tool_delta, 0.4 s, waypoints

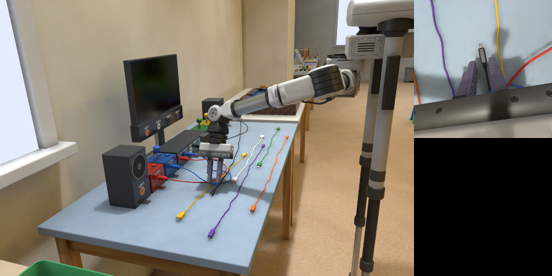R -2 453 1004, -14 91 -40, -94 0 33, 20. Base. Camera 500, -2 29 96, 100 6 0

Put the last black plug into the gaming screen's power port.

R500499534499501500499 B500500500
